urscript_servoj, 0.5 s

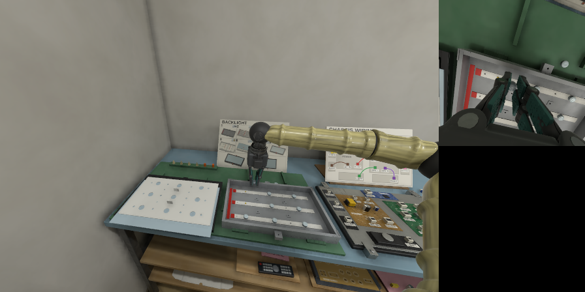R joints 115 56 73 117 -76 -88 74, 648 -245 95, 0 -1 -100, -28 -96 1, 14. Torso joints 486. Base. Head -8 27. Camera 141 -13 543, 88 -12 -46, -13 -99 0
servoj([2.0088, 0.9755, 1.2710, 2.0356, -1.3308, -1.5308, 1.2981])
rq_move(224)
set_torso([0.486])
set_base([0.000, 0.000, 0.0000])
set_head([-0.1345, 0.4772])

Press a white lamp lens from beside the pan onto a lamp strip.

servoj([1.9906, 0.9495, 1.2611, 2.2126, -1.3499, -1.4630, 1.4917])
rq_move(237)
set_base([0.000, 0.000, -0.0001])
